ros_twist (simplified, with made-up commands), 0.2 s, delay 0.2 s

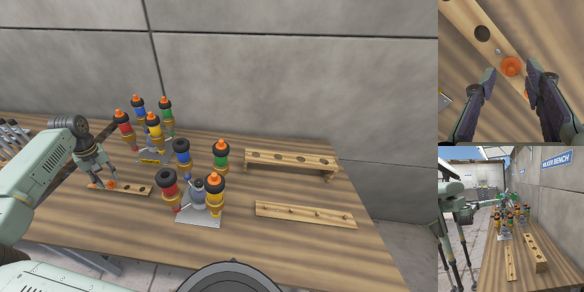R 573 494 63, 0 0 -100, -77 64 0, 42. Base. Head 8 42. Camera 239 12 591, 74 10 -67, 14 -99 0

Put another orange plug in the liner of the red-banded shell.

twist: {linear: {x: 0.001, y: 0.000, z: -0.023}, angular: {x: 0.00, y: 0.00, z: 0.00}}
gripper: {position: 0.042}
cmd_vel: {linear: {x: 0.000, y: 0.000}, angular: {z: 0.00}}
head: {pan: 0.00, tilt: 0.00}
